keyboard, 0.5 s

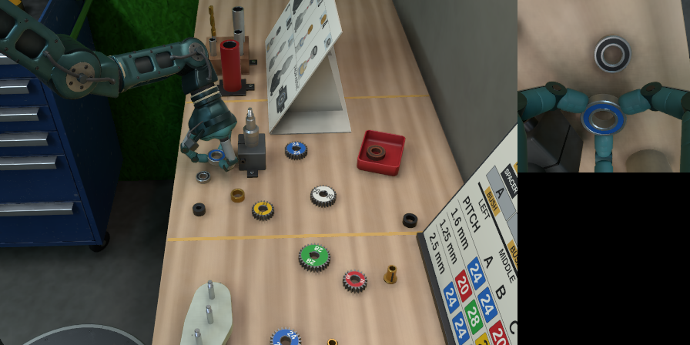R -115 845 939, 0 100 1, -60 0 80, 35, tips 0 -25 136, 21 12 134, -24 14 136. Base. Camera 858, -2 68 73, 100 3 0

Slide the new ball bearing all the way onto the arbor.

> r98 q3 x15
